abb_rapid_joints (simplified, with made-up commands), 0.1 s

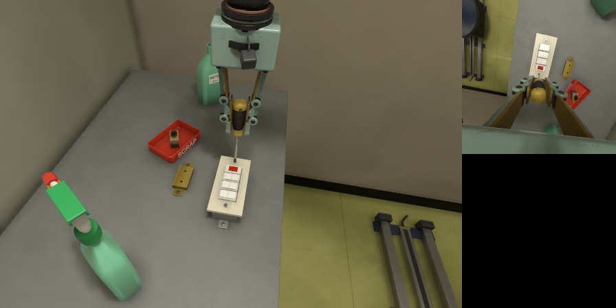R joints 20 59 68 0 53 66, 947 -341 204, -1 0 -100, 100 6 -1, 31. Torso joints 205. Base. Camera 904 151 631, 8 -67 -74, -98 -17 5
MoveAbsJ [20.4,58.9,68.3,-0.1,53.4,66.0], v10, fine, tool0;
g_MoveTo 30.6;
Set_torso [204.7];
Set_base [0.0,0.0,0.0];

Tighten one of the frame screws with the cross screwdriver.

MoveAbsJ [20.3,59.0,68.3,-0.4,53.1,85.8], v20, fine, tool0;
g_MoveTo 0.0;
Set_base [0.0,-0.1,0.0];
